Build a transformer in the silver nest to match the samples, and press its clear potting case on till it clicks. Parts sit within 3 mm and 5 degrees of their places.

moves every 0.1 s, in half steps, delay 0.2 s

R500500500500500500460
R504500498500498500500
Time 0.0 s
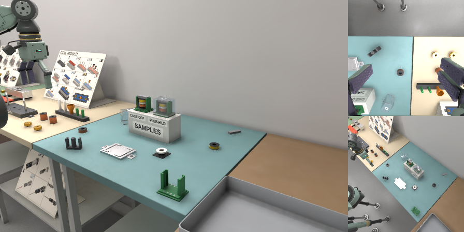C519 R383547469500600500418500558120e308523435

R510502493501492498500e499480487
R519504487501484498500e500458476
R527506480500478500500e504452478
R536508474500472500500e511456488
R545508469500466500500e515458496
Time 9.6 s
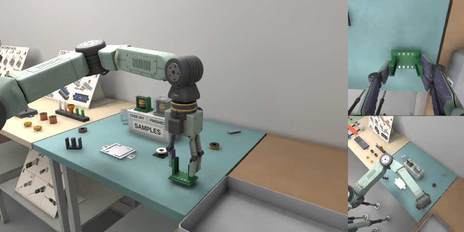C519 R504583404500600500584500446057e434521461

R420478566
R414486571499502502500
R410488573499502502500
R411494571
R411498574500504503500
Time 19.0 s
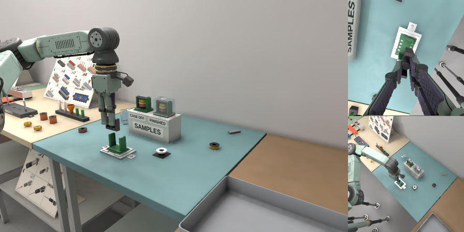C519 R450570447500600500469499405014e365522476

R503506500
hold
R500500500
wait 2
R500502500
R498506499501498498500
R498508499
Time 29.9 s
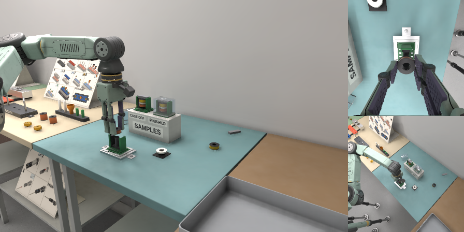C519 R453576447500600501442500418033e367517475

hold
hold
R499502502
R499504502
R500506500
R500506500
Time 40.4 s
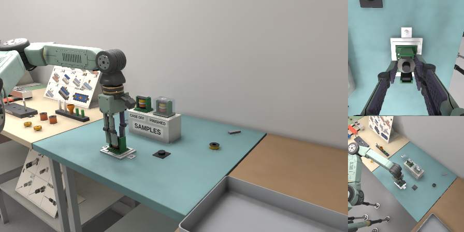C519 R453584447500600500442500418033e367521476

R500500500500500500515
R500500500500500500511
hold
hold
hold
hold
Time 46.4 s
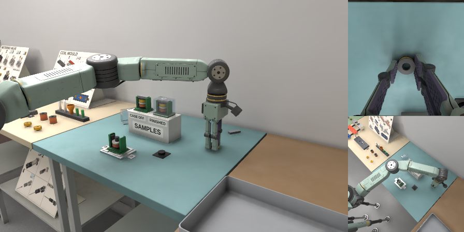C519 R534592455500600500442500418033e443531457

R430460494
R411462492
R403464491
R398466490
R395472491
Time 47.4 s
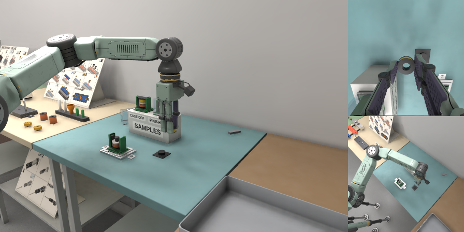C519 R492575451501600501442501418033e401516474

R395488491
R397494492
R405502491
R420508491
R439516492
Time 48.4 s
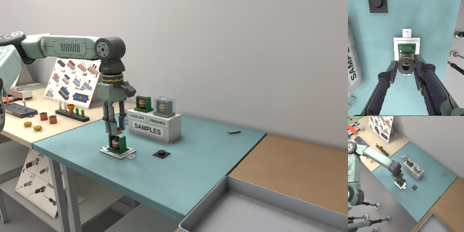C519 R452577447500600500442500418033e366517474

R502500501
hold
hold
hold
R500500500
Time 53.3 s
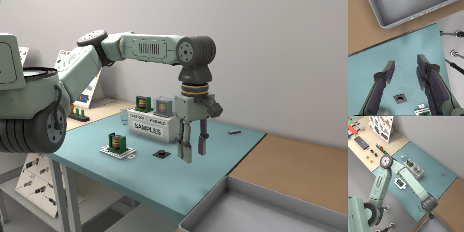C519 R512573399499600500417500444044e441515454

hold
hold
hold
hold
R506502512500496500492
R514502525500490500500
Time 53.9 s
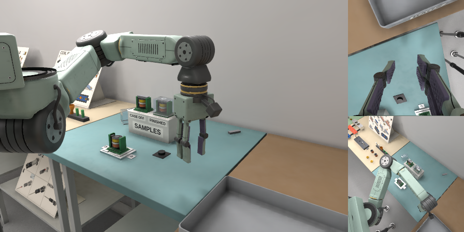C519 R511573399500600500417500444044e440515455

R521504542500480500500
R529506558500474500500
R537506574500468500500
R544508586500464500500
R547508591503460500500
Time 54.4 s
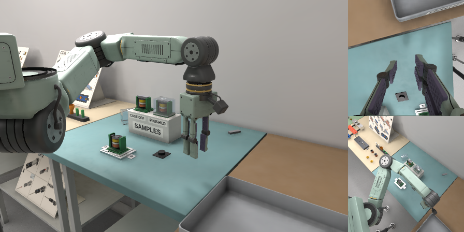C519 R517574410500600500427500432036e439516455

R547510591503460500500
R547510591501460498500
R547510591501460498500
R546510590501460498500
R547510589501462498500
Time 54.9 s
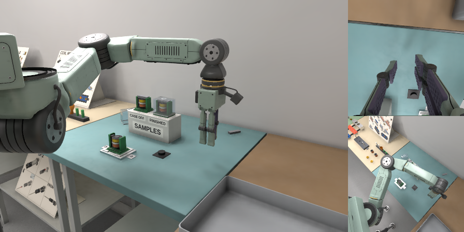C519 R529577434499600500456499410036e442518455

R547512591501460498500
R549512592503460500500
R549512590503460500500
R549514590501460498500
R547516591501460498500
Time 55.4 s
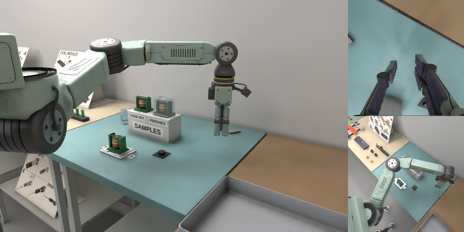C519 R541580457499600500491499400036e453521454

R549518590503462500500
R544518579503466500500
R538518567501470498500
R530516554502474497500
R523516539504482498500
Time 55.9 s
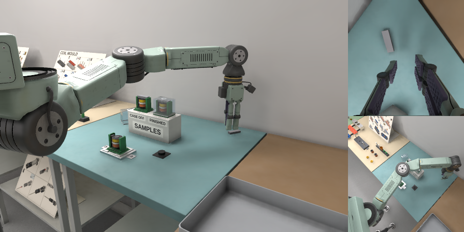C519 R553584480499600499525499403036e470528448

R514514525503488500500
R509512511503492500500
R505506504
hold
hold
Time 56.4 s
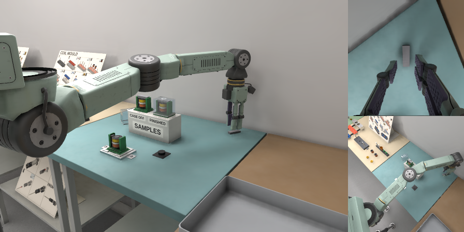C519 R557588488499600500538500407036e478531445

R502506501500502500500
R503512500
R503516500498502499500
R500516500
R500516500
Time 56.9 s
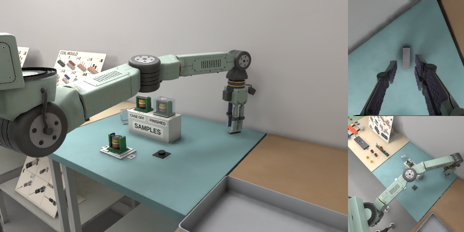C519 R557589488500600500537500407036e478532445

R500514500
R500510500
R500506500
hold
hold
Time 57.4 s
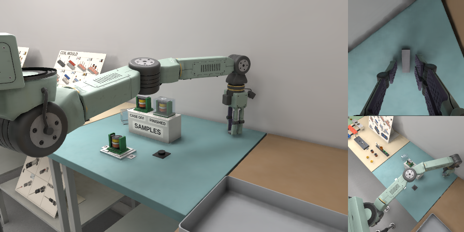C519 R557593488500600499537499407036e477534445

hold
R500500500500500500464
hold
hold
hold
hold
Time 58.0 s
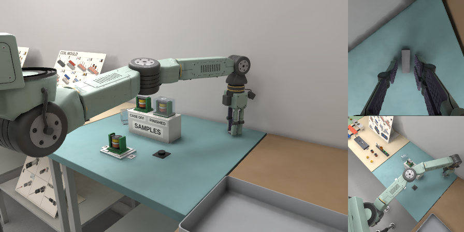C519 R557593488500600500537500407027e477534445

hold
hold
hold
hold
hold
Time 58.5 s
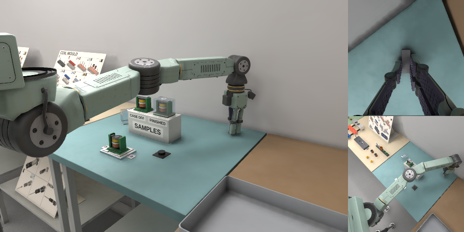C519 R557593488500600500537500407015e477534445

R500488500
R498472499502502501500
R492452497502506501500
R480436493500512500500
R461422486500518500500
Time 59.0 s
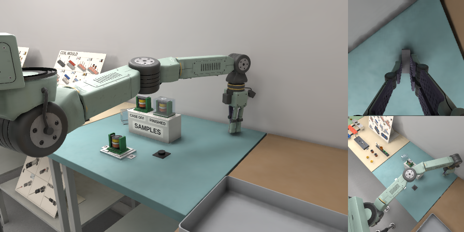C519 R557589487500600500536500407015e477531445

R439416478500520500500
R424420472497522500500
R415426468497522500500
R410436467497522500500
R404440465499522502500
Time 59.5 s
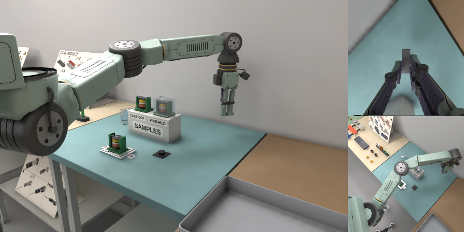C519 R543569482501600501519501402015e455518452

R401446463498522503500
R399452461496524502500
R399460461497524500500
R397464462497522500500
R397468462498522503500
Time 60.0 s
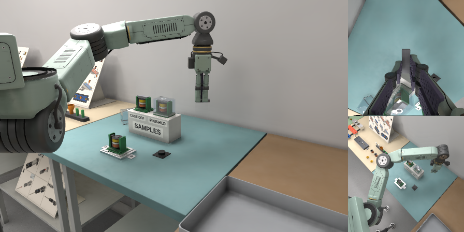C519 R518555473501600501498501400015e427508453

R394474462498522503500
R393480460497522500500
R391486460497522500500
R392496461499522502500
R393506460499524502500
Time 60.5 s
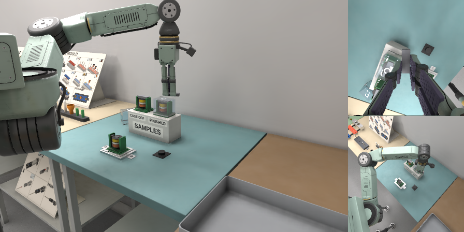C519 R490548462501600501479501402015e400507448

R395518461496524502500
R398532463496522502500
R406554466499522502500e406540452
R418570470499522502500e415528443
R440580476497520500500e435536457
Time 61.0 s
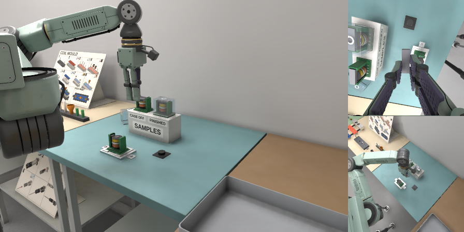C519 R463553452501600501459501409015e374516437

R463576486497518500500
R480568493500514500500
R491550499500510500500
R497534498500508500500
R498520499
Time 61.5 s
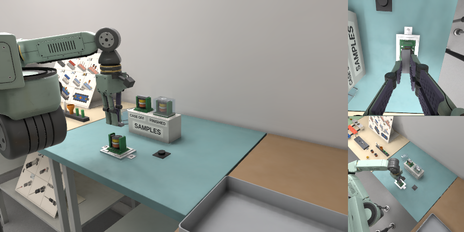C519 R451572448500600500445500417015e363526431

R500510500
hold
hold
hold
R500500500
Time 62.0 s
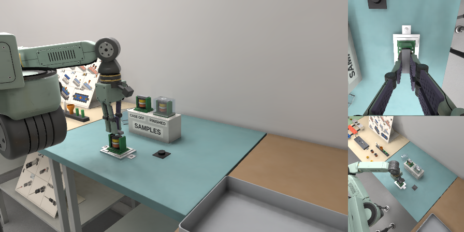C519 R451576448500600500442500418015e363528431

R498502499
R498506499
R500508500
R500508500
R500508500
R500506500
R500504500
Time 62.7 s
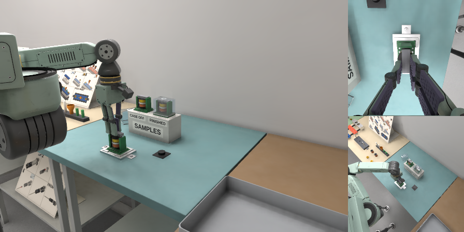C519 R451577448500600500442500418015e363529431

R500504500
hold
hold
hold
R500500500500500500515
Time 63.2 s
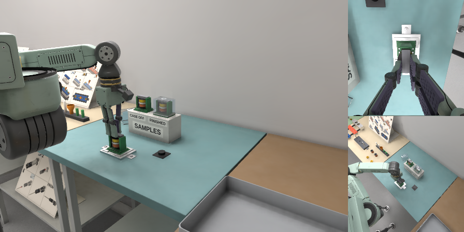C519 R451578448500600500442500418015e363529431

R500500500500500500511
hold
hold
hold
hold
hold
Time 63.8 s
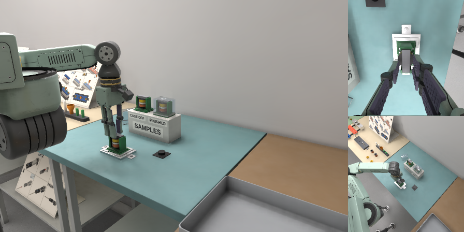C519 R451578448500600500442500418026e363529431

hold
R500488500502500501540
R502474501502500501540
R500456510500492500540
R501444523500484500537
R499434546500476500500
R499432566500470500500
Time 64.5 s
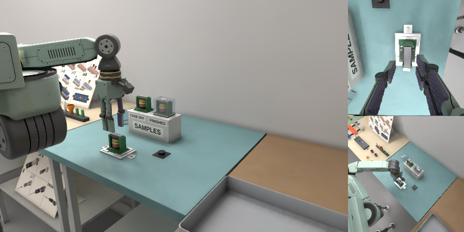C519 R451570450500600501447500415049e364524431

R498436580500468500500
R499448586500468500500
R499456593500468500500
R499462596500468500500
R500468602502468501500
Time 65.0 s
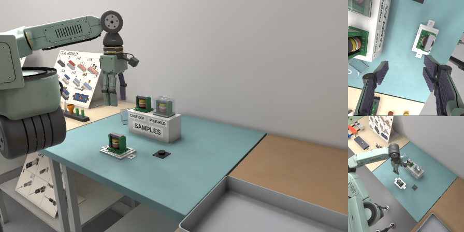C519 R451554470500600500473500404069e371516434

R499478603502468501500
R498490605503470500500
R498500605503470500500
R499516603502468501500
R500534599503468502500
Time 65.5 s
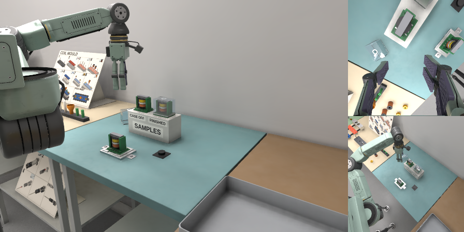C519 R450549497500600499501499400069e383512442

R499556586504468501500
R500570572503470500500
R498580553503470500500
R499578532502476501500
R501566516502480501500
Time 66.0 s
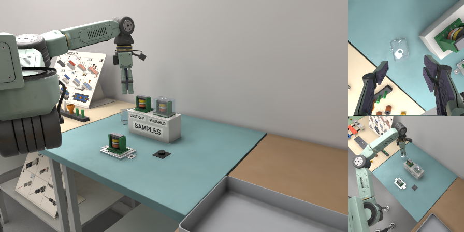C519 R450563518500600499530499404069e393519450

R500552507502484501500
R500534503503490500500
R499520502
R500508500501498498500
hold
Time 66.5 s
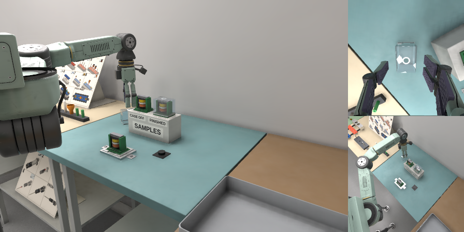C519 R450575520500600500541500409070e392524451

hold
hold
R500514500
R501528498
R501538498499502502500
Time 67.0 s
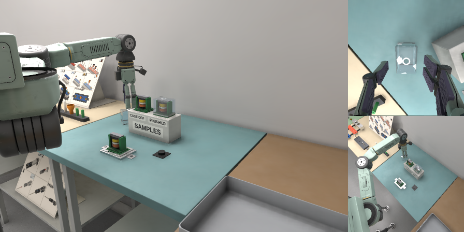C519 R450576520500600500541500409069e392525451

R500540500
R500536500
R500530500
R500522500
R500514500
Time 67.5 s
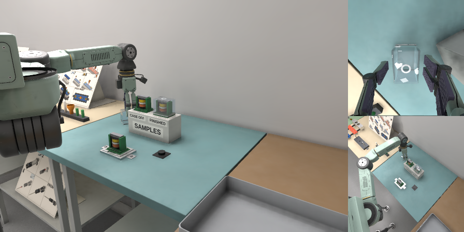C519 R450586520499600500541500409069e391529452

hold
hold
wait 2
R500500500500500500460
R500500500500500500460
R500500500500500500460
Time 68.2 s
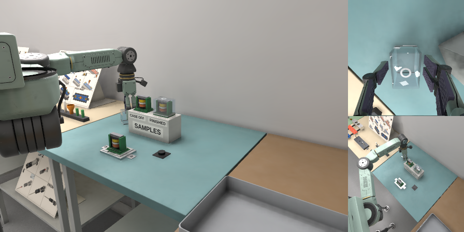C519 R450588520499600500541500409069e391530452

R500500500500500500460
R500500500500500500460
R500500500500500500460
R500500500500500500490
R500500500500500500490
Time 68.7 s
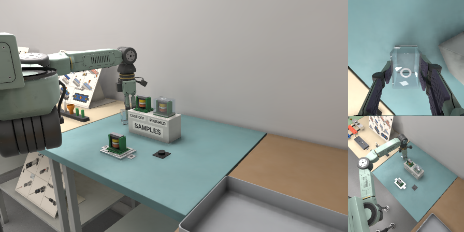C519 R450588520499600500541500409047e391530452

R500500500500500500490
hold
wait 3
R500488500
R500474500
R500454500501506498500
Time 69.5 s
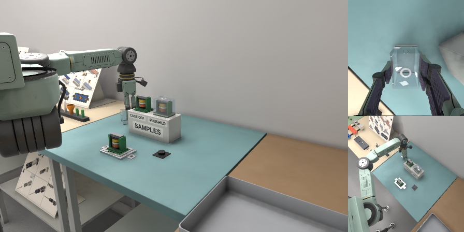C519 R450587520499600500541500409047e391530452

R501438498501516498500
R500418493500522500500
R501404486499526502500
R500396476500528500500
R501400468500528500500
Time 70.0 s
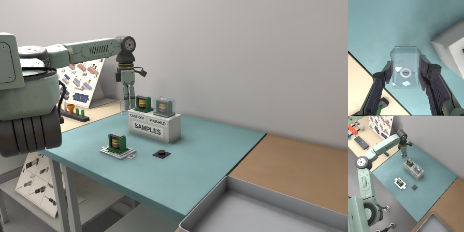C519 R450572519500600500529500404047e392521450

R500408453500528500500
R501416437499528502500
R502436420499528502500
R503458408497528500500
R503482401497528500500
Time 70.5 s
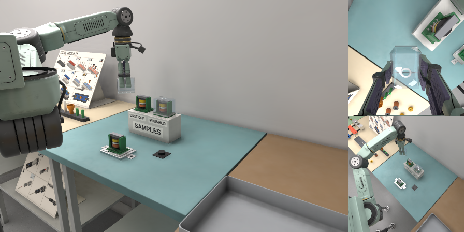C519 R450547507500600501504501400047e388511444

R503500398497528500500
R503518398498528499500
R504530396498528499500
R502540402496528499500
R503548404496528499500
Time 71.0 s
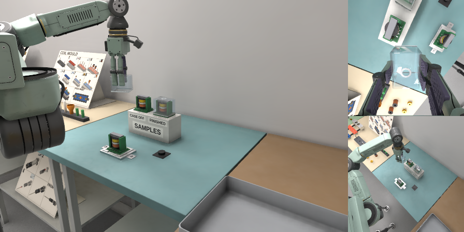C519 R451546481500600502478502402047e375511436

R503554408497528500500
R503558411497528500500
R502556422498524499500
R503554435498522499500
R502548450498518499500
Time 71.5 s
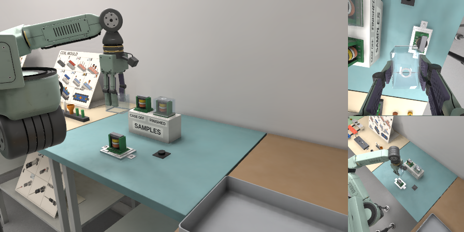C519 R452558457500600501454501411047e367519432

R503540465497514500500
R501526481497508500500e494508498
R501516491500504500500
R500508497500502500500
hold
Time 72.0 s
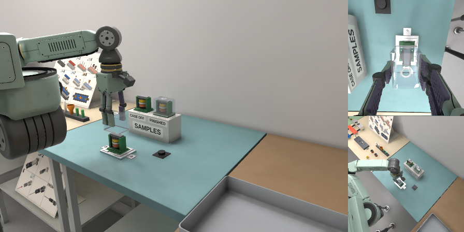C519 R452569447500600500443500418047e364523431

R500500500
hold
hold
R500504500
R500512500
R500520500
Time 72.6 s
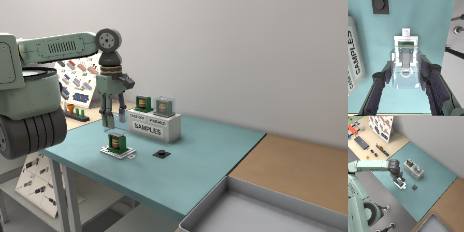C519 R452570446500600500443500418047e364523432

R500528500501502498500
R500534500
R500534500500500500500
R500534500
R500530500
